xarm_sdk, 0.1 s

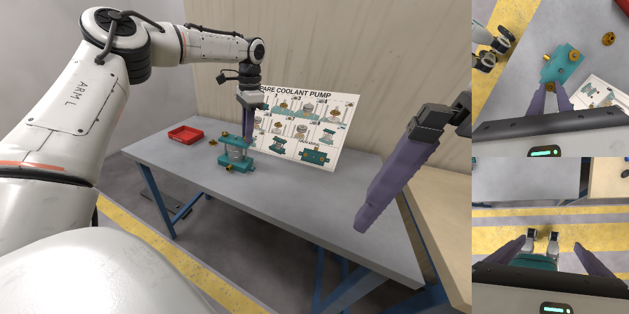R 318 -61 243, 0 0 -100, 0 -100 0, 128. L 559 345 140, 0 0 -100, 59 81 0, 24. Base. Camera 138 56 406, 64 52 -57, 63 -78 0
right.set_servo_cartesian([318.0, -61.0, 242.5, -180.0, 0.0, 0.0])
right.set_gripper_position(850)
left.set_servo_cartesian([559.0, 345.5, 139.6, -180.0, 0.0, 144.1])
left.set_gripper_position(162)
base.move(0.0, 0.0, 0.0)

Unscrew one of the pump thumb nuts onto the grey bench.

right.set_servo_cartesian([318.0, -61.0, 242.4, -180.0, 0.0, 0.0])
left.set_servo_cartesian([558.7, 345.4, 139.5, -180.0, 0.0, 142.2])
left.set_gripper_position(261)
